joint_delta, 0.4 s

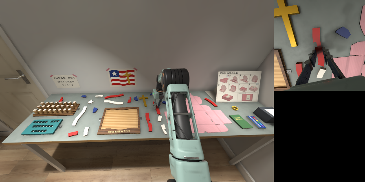R joints 1 57 -5 69 5 55 -21, 650 -47 830, -1 0 -100, 25 -97 0, 26. Torso joints 341. Base. Camera 7 135 1492, 80 0 -60, 0 -100 0

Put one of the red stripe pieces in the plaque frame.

R461435477560513507597490
